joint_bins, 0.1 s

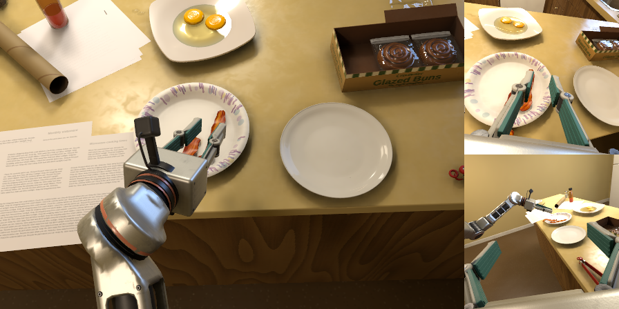R joints 33 31 -33 142 -132 60 -14, 404 22 272, 28 96 -11, 96 -28 0, 144. L joints 2 55 22 95 -115 69 -49, 608 592 111, 81 -30 -50, -33 -94 4, 30. Torso joints 322. Camera 218 521 716, 49 4 -87, -1 -100 -6

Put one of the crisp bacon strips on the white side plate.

128 128 128 128 128 128 128 255 134 128 121 123 125 128 126 54 128
